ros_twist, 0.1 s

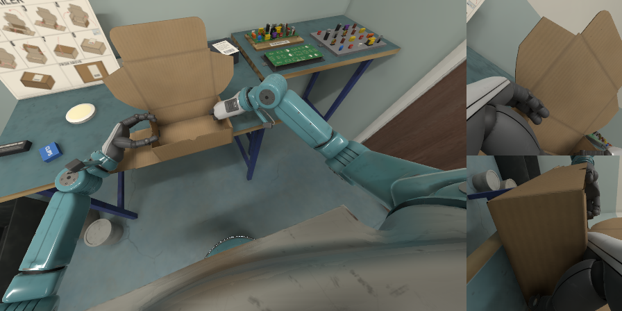R 592 -120 802, 63 1 -78, 4 100 5, 5, tips 14 37 123, 21 57 124, 4 57 124. L 550 106 860, -3 -100 -3, -99 4 -14, 61, tips 20 -10 125, 21 -86 126, 6 -86 125. Base. Camera 184 -22 1219, 48 -17 -86, -33 -94 0

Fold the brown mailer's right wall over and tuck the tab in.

right_twist: {linear: {x: -0.001, y: 0.001, z: -0.015}, angular: {x: 0.00, y: 0.00, z: 0.00}}
right_gripper: {position: 0.000}
right_thumb: {thumb_x: 0.000, thumb_y: 0.000, thumb_z: 0.000}
right_index: {index_x: 0.000, index_y: -0.020, index_z: -0.009}
right_middle: {middle_x: -0.001, middle_y: 0.014, middle_z: 0.009}
left_twist: {linear: {x: 0.000, y: 0.000, z: 0.000}, angular: {x: 0.00, y: 0.00, z: 0.00}}
left_gripper: {position: 0.064}
left_thumb: {thumb_x: 0.000, thumb_y: 0.000, thumb_z: 0.000}
left_index: {index_x: 0.000, index_y: 0.000, index_z: 0.000}
left_middle: {middle_x: 0.000, middle_y: 0.000, middle_z: 0.000}
cmd_vel: {linear: {x: 0.000, y: 0.000}, angular: {z: 0.00}}
